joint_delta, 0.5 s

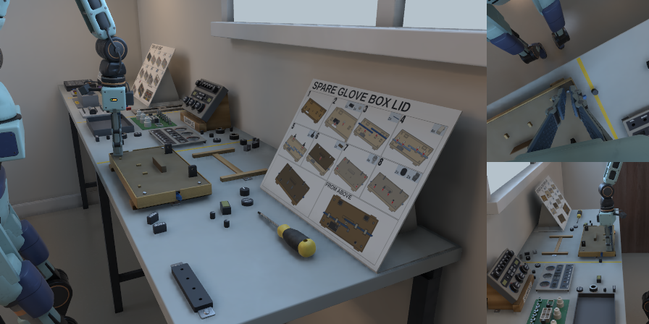R joints 8 22 14 139 -6 22 -156, 333 46 57, -4 5 -100, 22 97 4, 13. Torso joints 417. Base. Camera 143 -1172 422, 41 85 -33, 90 -44 -1

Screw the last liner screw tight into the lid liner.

R500500500500500500500495 B500500500
